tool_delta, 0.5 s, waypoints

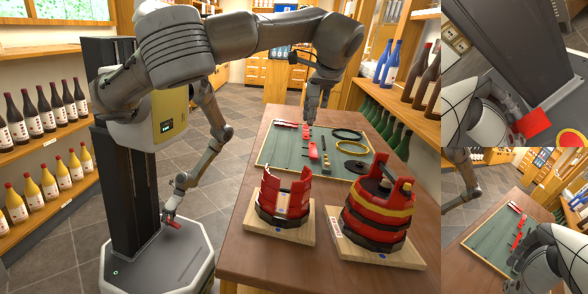R 253 220 669, 0 100 -2, 27 2 96, 21, tips 15 32 134, 25 69 135, 6 69 135, -11 43 71. L -240 955 1079, -3 100 -2, 48 3 88, 21, tips 15 -31 134, 26 -67 136, 7 -68 135, -11 -43 65. Base. Camera 1267, 2 43 90, 100 -4 0

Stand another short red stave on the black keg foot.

R500500500500500500499t500500500i500501501m500500500r500500500 L498500492500500500485t501487497i499508498m500505498r500498495 B500500500
